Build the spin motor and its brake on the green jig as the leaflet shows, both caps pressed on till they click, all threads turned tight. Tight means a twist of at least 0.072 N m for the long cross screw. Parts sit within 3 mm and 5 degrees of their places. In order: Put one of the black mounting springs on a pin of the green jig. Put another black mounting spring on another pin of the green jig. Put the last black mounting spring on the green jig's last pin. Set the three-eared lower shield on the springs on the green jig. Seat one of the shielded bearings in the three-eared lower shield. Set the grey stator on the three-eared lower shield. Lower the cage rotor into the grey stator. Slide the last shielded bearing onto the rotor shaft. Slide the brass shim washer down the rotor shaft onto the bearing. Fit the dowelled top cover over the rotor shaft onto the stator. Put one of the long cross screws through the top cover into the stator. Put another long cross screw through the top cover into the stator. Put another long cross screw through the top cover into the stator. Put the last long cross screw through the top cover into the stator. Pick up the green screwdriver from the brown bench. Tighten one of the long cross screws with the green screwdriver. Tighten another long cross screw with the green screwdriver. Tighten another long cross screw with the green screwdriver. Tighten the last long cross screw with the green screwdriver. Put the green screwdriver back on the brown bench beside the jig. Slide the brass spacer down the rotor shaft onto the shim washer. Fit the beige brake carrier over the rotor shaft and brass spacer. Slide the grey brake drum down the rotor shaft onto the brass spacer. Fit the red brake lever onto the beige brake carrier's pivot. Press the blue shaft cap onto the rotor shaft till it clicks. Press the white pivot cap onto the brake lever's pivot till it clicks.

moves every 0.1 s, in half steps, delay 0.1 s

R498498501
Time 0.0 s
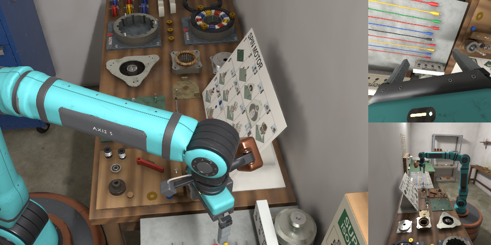C546 R510698369500600500455500589110

R496498506500496500500
R496500511500490500493
R495504522500478500500
R493510534500468500495
R493512543500458500500
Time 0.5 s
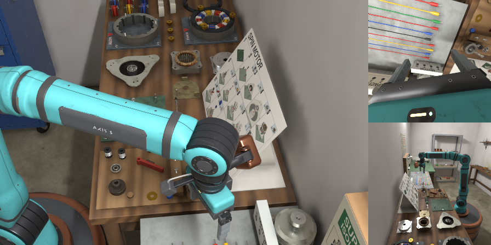C546 R510698370500600500450500587103

R491514548500454500494
R491514548500454500500
R491514548502454499495
R492514550502454499500
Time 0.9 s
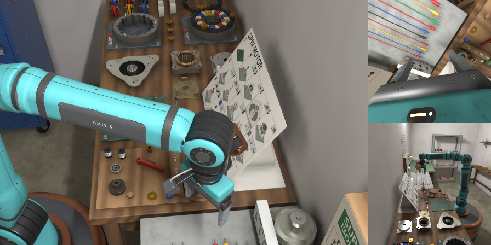C546 R509701378500600500430500571092

R491514548502452499495
R492514550500452500500
R491516548500452500495
R492514550500454500500
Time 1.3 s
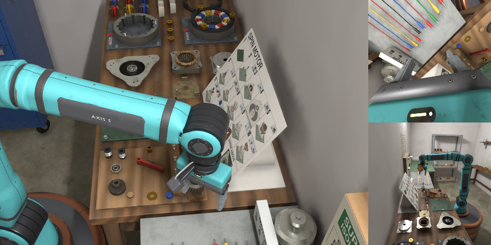C546 R507704386500600500413500549082

R492514550500454500495
R491514548500454500500
R491514548500452500495
R491514548502452499500
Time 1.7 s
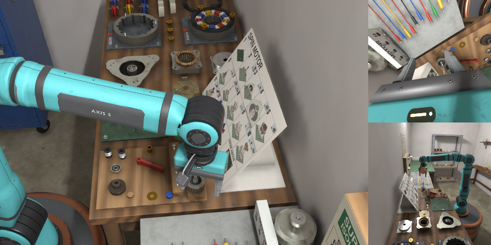C546 R506707394500600500403500523072

R492516550502452499495
R492516550502454499500
R492514550500454500494
R491514548500454500500
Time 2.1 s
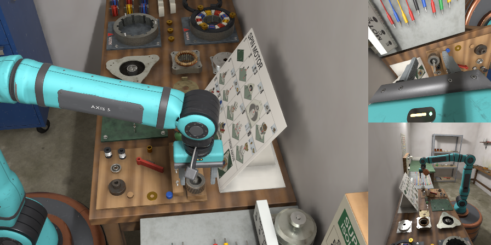C546 R505710402500600500400500495062

R491514548500452500495
R491514548500452500500
R492514550500452500495
R492514550500454500500
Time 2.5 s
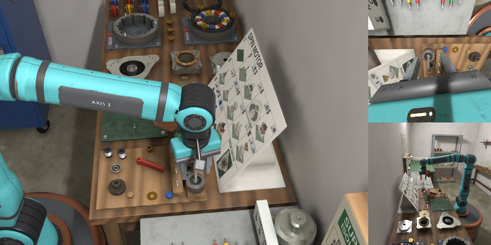C546 R504713410500600500406500467051

R493514547500454500495
R493514547500454500500
R493516547500452500495
R492516550503452501500
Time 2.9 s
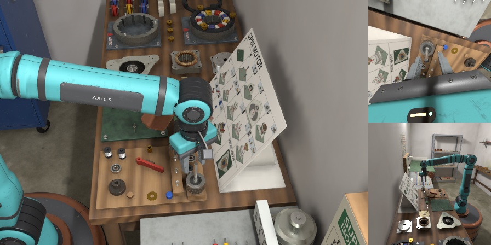C546 R503716418500600499418500442041

R491516548503452501495
R491514548500454500500
R491514548500454500496
R492530545500456500500
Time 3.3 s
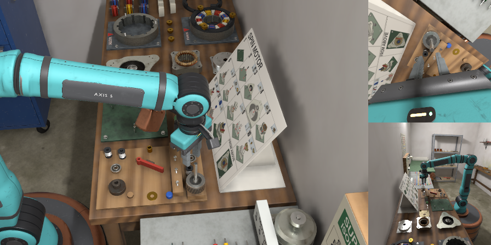C546 R502719427500600500438500422031

R494556540500460500500
R495572528500472500500
R497570517500484500500
R496552506
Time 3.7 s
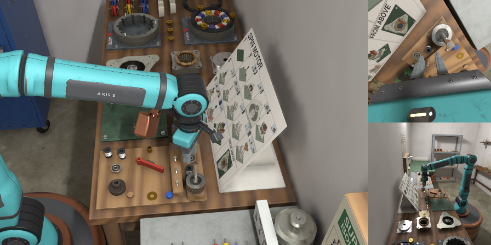C546 R501727434500600500458500409027

R496530502
hold
R498502501
hold
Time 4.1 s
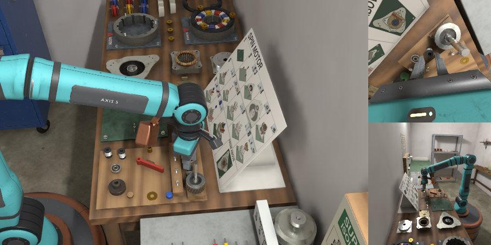C546 R501734434500600500461500408027

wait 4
R496496500
hold
hold
R498496501
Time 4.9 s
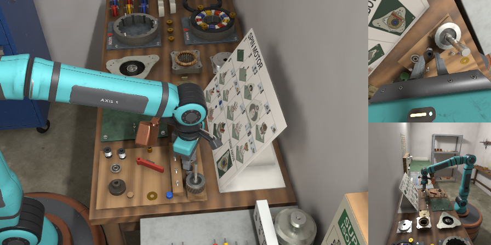C546 R500734434500600500460500408027

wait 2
R497500499
R498514501
R498530501
R498542501
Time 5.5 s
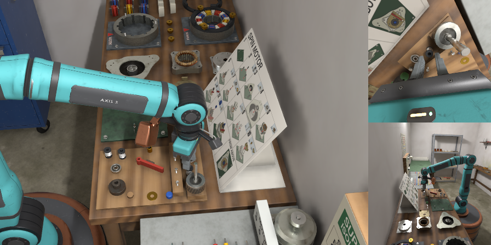C546 R500734434500600500460500408027

R498544501
R500530500
hold
R497502499
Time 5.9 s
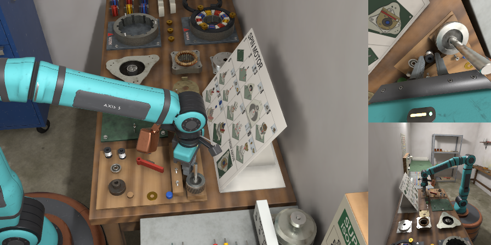C546 R500742435500600500460500408027

hold
R497498499502500499488
R498498501
hold
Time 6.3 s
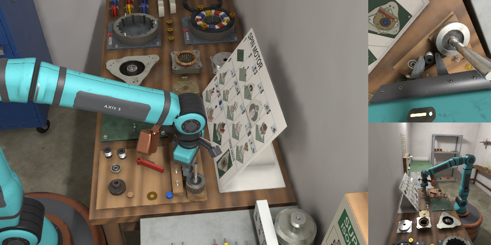C546 R500742434500600500460500408021

hold
hold
R498498501500500500493
R498498501500500500504
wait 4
R497478499
R496454502
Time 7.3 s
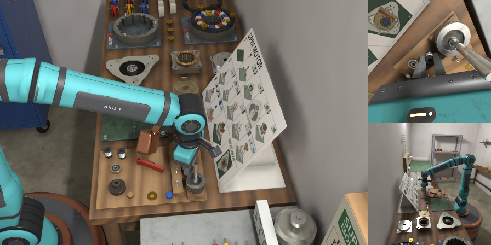C546 R500742435500600500460500408020

R490418507
R478396521
R452402545
R429426571
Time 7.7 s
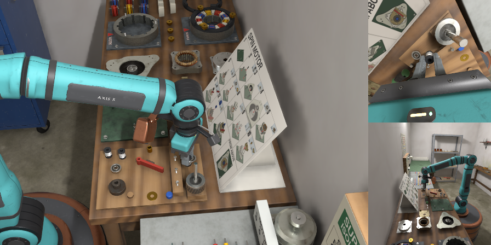C546 R498729436500600500460500408020

R409454591
R402472599
R396482601
R396486601
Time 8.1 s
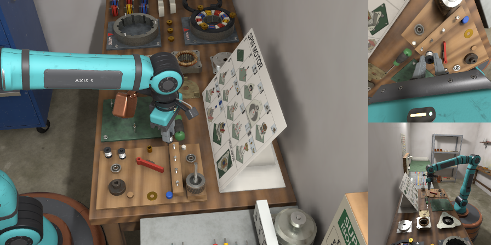C546 R484721451501600500460500408020

R397488603
R399492602
R404512595
R416534581
